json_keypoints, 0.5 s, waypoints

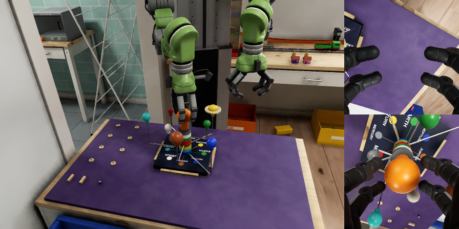R 462 -165 961, 0 0 -100, 99 13 0, 47, tips 18 -31 146, 18 32 146, -18 31 146, -18 -31 146. L 407 60 982, 0 0 -100, -11 99 0, 50, tips 19 33 132, 18 -33 132, -18 -33 132, -18 33 132. Base. Camera 1194 -239 1408, -85 4 -52, 8 99 -6
{"right": {"points": [462.6, -164.7, 1081.0, 429.2, -169.3, 961.1, 495.2, -160.7, 960.9], "thumb": [18.2, -31.1, 146.1], "index": [18.4, 31.6, 146.3], "middle": [-18.4, 31.0, 146.0], "ring": [-18.4, -31.0, 146.1]}, "left": {"points": [407.3, 60.1, 1101.6, 403.3, 94.8, 981.6, 410.8, 25.4, 981.6], "thumb": [18.8, 32.8, 132.2], "index": [18.4, -33.1, 131.8], "middle": [-18.4, -32.9, 131.9], "ring": [-18.4, 33.1, 131.8]}, "base": [0.0, 0.0, 0.000]}

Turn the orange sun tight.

{"right": {"points": [462.2, -165.0, 1081.2, 451.0, -196.2, 961.1, 473.2, -133.0, 961.3], "thumb": [18.7, -30.3, 146.1], "index": [18.4, 31.3, 146.3], "middle": [-18.4, 31.0, 147.0], "ring": [-18.4, -30.6, 146.9]}, "left": {"points": [407.0, 60.0, 1101.7, 403.0, 94.9, 981.7, 410.6, 25.1, 981.8], "thumb": [18.7, 32.7, 132.2], "index": [18.4, -33.4, 131.9], "middle": [-18.4, -33.4, 131.8], "ring": [-18.4, 33.7, 131.9]}, "base": [0.1, 0.0, 0.000]}
